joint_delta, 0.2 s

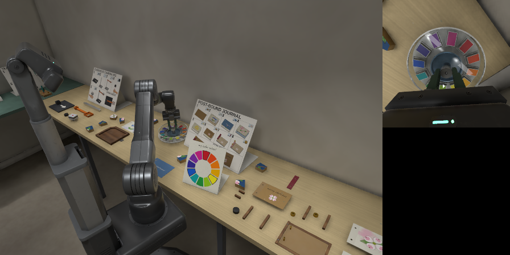R joints -53 68 44 0 68 -7, 526 521 59, 0 0 -100, 87 -50 0, 29. Torso joints 460. Base. Camera -181 -726 928, 48 70 -53, 80 -60 -7

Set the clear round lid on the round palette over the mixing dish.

R501505499500496499471 B500500500
